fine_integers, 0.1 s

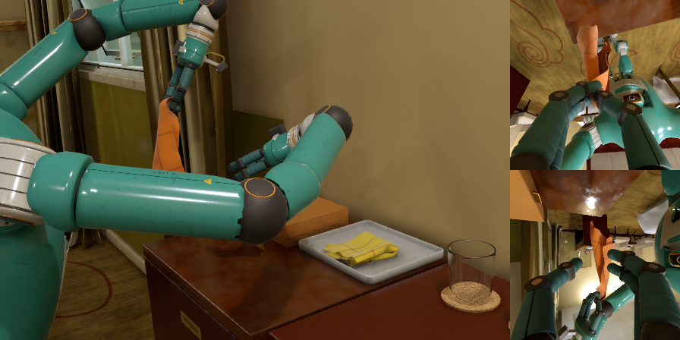R 525 -48 214, -34 83 -44, -92 -38 -1, 36, tips 0 -27 145, 12 26 146, -12 26 147. L 455 125 341, -47 5 -88, -25 -96 8, 0, tips 0 0 144, 12 1 145, -12 -5 147. Base. Camera -34 -1065 520, 48 84 -26, 86 -51 -7
52480,-4798,21355,-18756,12477,11716,3585,0,-2713,14533,1152,2593,14646,-1152,2571,14676,45531,12511,34131,30009,-4204,-7566,0,0,-7,14442,1152,117,14463,-1151,-498,14657,0,0,0

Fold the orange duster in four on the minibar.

52475,-4796,21314,-18756,12479,11713,3617,0,-2723,14531,1152,2603,14640,-1152,2637,14669,45761,12531,34131,29970,-6220,-7645,0,0,-2756,12419,1151,1947,13264,-1152,2022,13206,5,-18,0
